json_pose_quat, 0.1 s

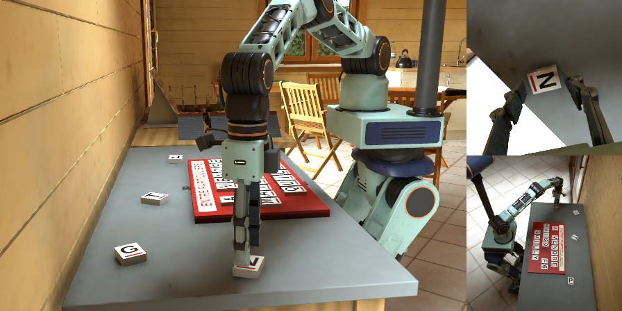R 440 528 38, 0 0 -100, -38 -92 0, 66. Base. Camera 550 1231 359, -12 -97 -23, -99 12 0
{"arm": {"position": [0.440, 0.528, 0.038], "rotation": [0.001, 0.981, -0.196, -0.001], "gripper": 0.066}, "base": [0.000, 0.000, 0.000]}

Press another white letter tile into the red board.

{"arm": {"position": [0.440, 0.529, 0.023], "rotation": [0.001, 0.980, -0.198, -0.001]}}
